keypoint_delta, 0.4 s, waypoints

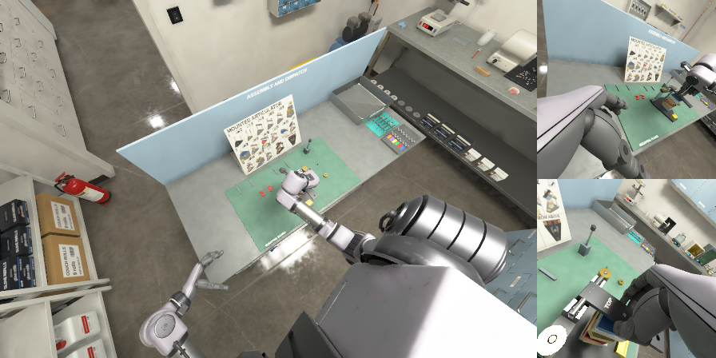R 174 804 335, 2 100 1, 81 -2 58, 26, tips 15 25 124, 22 66 125, 5 67 125, -12 43 55, -28 40 51. L -165 718 -37, 82 55 16, 32 -21 -92, 96, tips 15 12 123, 26 -105 124, 5 -106 125, -16 -106 122, -40 -102 103. Base. Head -48 66. Camera 962, 0 91 41, 100 0 0

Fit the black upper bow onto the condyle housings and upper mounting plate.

R500508500512499509487500491t503527491i499485495m500488495r500500500l500499501 L500500500i500500500m500500500 B500500500
